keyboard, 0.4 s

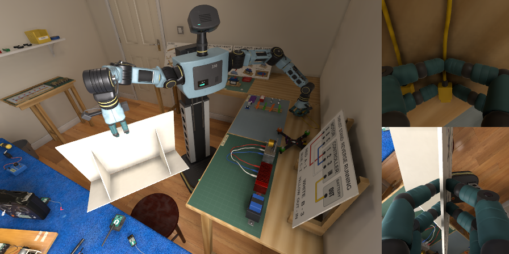R -294 409 516, -8 99 15, -43 -17 89, 0, tips 18 -6 130, 19 6 130, -19 5 130, -19 -6 130. L 723 808 1075, 0 100 0, -99 0 -14, 0, tips 19 5 110, 19 -8 110, -19 -17 109, -19 17 109. Base. Camera 800, -5 62 78, 100 8 0

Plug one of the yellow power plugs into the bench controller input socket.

L> thumb 0 -10 -13 index 0 17 -19 middle 0 22 -19 ring 0 -23 -19
